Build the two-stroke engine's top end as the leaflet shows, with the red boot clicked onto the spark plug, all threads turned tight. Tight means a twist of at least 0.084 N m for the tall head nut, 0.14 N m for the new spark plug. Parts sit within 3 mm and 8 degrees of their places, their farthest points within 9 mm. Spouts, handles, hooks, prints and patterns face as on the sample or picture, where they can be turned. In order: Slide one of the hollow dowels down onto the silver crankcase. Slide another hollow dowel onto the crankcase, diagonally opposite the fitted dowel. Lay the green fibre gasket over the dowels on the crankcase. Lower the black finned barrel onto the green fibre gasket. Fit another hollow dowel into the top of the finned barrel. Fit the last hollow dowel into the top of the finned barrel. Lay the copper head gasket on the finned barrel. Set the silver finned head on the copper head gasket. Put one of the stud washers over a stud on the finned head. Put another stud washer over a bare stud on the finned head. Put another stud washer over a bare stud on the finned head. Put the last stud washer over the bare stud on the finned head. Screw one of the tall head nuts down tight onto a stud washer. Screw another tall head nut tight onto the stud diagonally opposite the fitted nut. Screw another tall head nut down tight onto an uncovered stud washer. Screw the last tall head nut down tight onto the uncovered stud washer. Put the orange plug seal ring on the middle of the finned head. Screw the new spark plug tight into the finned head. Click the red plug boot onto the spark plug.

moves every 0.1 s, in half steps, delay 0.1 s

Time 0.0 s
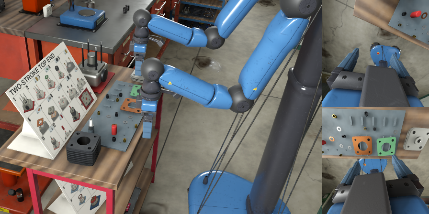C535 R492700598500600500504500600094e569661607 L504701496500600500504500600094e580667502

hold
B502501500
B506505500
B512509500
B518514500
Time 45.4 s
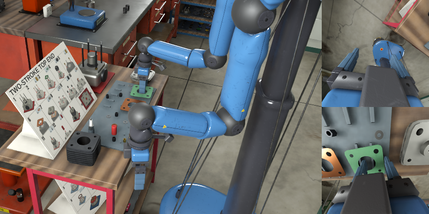C535 R498740618500600500513500599052e570673585 L498709447500600500487500599094e569673478

R500500500500500500460
R500500500500500500465
hold
hold
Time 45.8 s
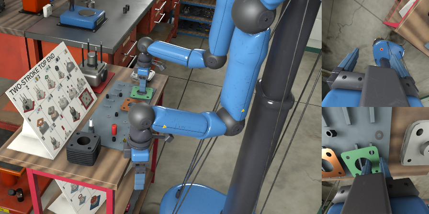C535 R497740618500600500513500599026e570673585 L498709447500600500487500599094e569673478

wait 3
R498484500
R492466503
R475450511500502500500
R458436519
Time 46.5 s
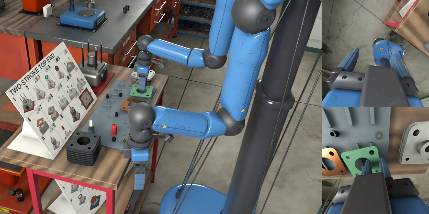C535 R497736618500600500513500599026e569673585 L498709447500600500487500599094e569673478

R446426522500504498500
R442422524
R440420526500504500500
R440418526
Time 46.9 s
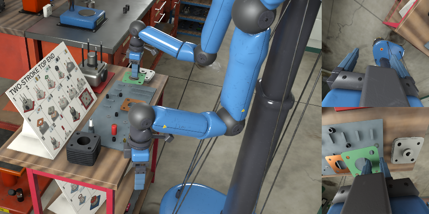C535 R486721623500600500516500599026e558672590 L498709447500600500487500599094e569673478

R442418524500504504500
R440418524503504510500
R438418527506504515500
R436420527508504519500
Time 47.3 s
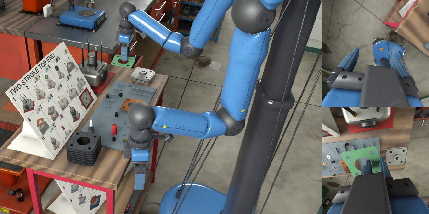C535 R472703629497600501519499598026e544668597 L498709447500600500487500599094e569673478

R432422527508504517500
R431430529505502512500
R425458532500502498500
R419488535492504485500
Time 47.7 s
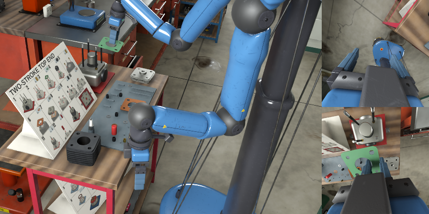C535 R458686635485599507521497598026e532662602 L498709447500600500487500599094e569673478

R423514532490504479500
R435532529492504481500
R454532521495502490500
R471520513
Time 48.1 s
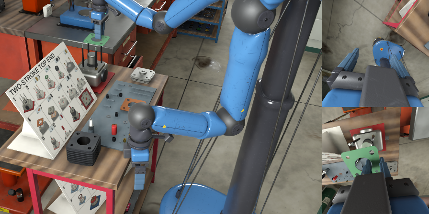C535 R441687642499600501524500597026e513647610 L498709447500600500487500599094e569673478

R486510505
hold
hold
hold
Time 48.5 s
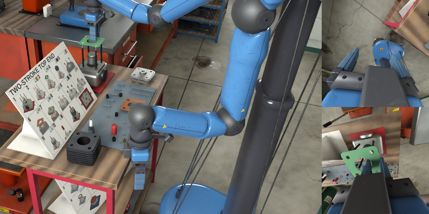C535 R437690644500600500524500597026e510643612 L498709447500600500487500599094e569673478

hold
hold
R502500500500502500500
R502502500500504500500
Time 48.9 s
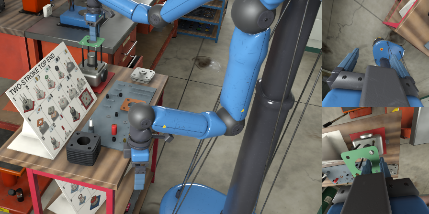C535 R437690644500600500524500597026e510643612 L498709447500600500487500599094e569673478

R500502502500506500500
R500502502
R500500500500502500500
R500502500
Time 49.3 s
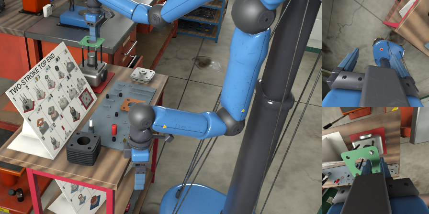C535 R437691644500600500527500596026e510643612 L498709447500600500487500599094e569673478

R500506500
R500510500
R502512500
R502512500
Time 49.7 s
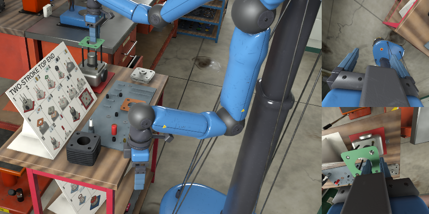C535 R437692644500600500528500596026e510643612 L498709447500600500487500599094e569673478

R500518500
R500526500
R500534500
R500536500
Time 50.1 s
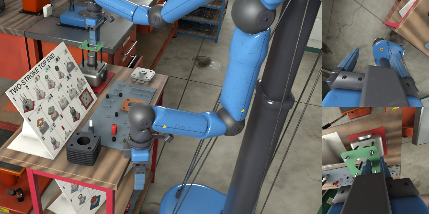C535 R437697644500600500528500596026e510644612 L498709447500600500487500599094e569673478

R502532500
R502524498
R500518500
R500514500
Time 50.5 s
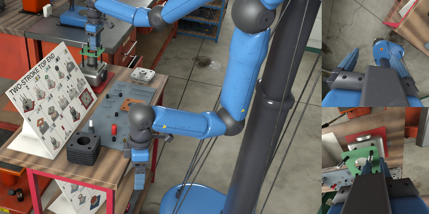C535 R437704644500600500528500596026e510644611 L498709447500600500487500599094e569673478

R500506500
hold
hold
R500500500500500500510
hold
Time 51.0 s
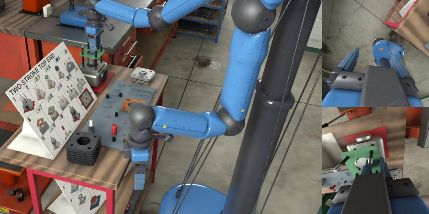C535 R437706644500600500528500596026e510644611 L498709447500600500487500599094e569673478

hold
hold
hold
hold
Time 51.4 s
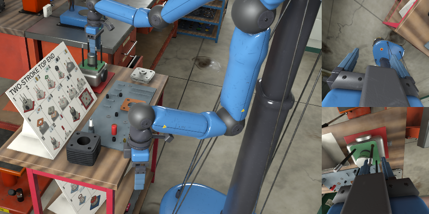C535 R437706644500600500528500596036e510644611 L498709447500600500487500599094e569673478

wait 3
R500482500
R500464500
R500438500
R501422494500502500506
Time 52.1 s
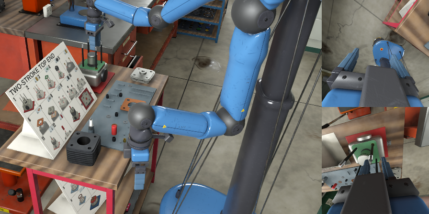C535 R437700644500600500528500596036e510644611 L498709447500600500487500599094e569673478

R505432469500512500500
R510454441500522498500
R511476416500526498500
R512492400500528500500
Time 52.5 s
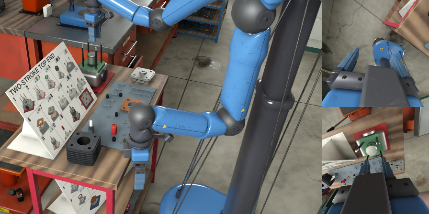C535 R438687635500600500538500592041e511646608 L498709447500600500487500599094e569673478

R511500396501528506500
R511502396501528510500
R511504396499528510500
R511508396497530508500
